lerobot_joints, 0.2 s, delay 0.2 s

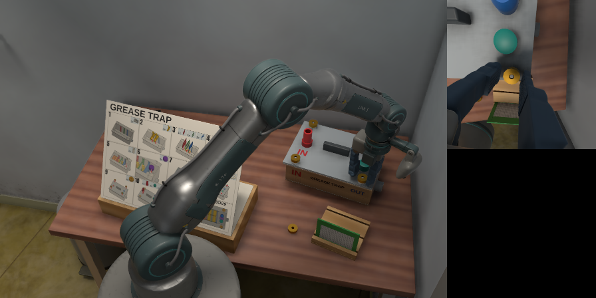R joints 73 43 86 0 51 159, 218 -597 145, 0 0 -100, -79 -61 0, 35. Torso joints 248. Base. Camera -573 -78 1197, 69 -10 -72, -20 -98 -6
{"j1.pos": 72.7, "j2.pos": 42.5, "j3.pos": 85.8, "j4.pos": 0.4, "j5.pos": 51.5, "j6.pos": 159.2, "grip.pos": 39, "t1.pos": 248.4, "forward.pos": 0.0, "left.pos": 0.0, "turn_left.pos": 0.0}

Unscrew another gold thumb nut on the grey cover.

{"j1.pos": 72.6, "j2.pos": 43.1, "j3.pos": 86.2, "j4.pos": 0.3, "j5.pos": 50.5, "j6.pos": 159.2, "grip.pos": 39, "t1.pos": 248.5, "forward.pos": 0.0, "left.pos": 0.0, "turn_left.pos": 0.0}
